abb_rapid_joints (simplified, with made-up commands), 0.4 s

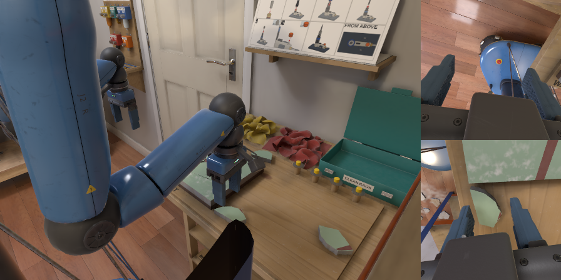R joints 4 -14 121 0 -106 -94, 340 -233 876, 0 0 -100, 100 0 0, 52. L joints 8 -3 117 0 -114 -8, 400 260 912, 0 0 -100, 0 -100 0, 94. Torso joints 741. Base. Camera -60 -523 1318, 66 56 -50, 63 -78 -4
T_ROB_R: MoveAbsJ [4.0,-14.5,121.0,0.3,-106.5,-94.0], v10, fine, tool0;
T_ROB_R: g_MoveTo 51.6;
T_ROB_L: MoveAbsJ [7.9,-3.1,116.8,0.0,-113.7,-7.9], v10, fine, tool0;
T_ROB_L: g_MoveTo 94.0;
Set_torso [741.1];
Set_base [0.0,0.0,0.0];

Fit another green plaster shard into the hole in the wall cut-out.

T_ROB_R: MoveAbsJ [8.9,-16.1,120.0,-0.2,-103.7,-98.4], v80, fine, tool0;
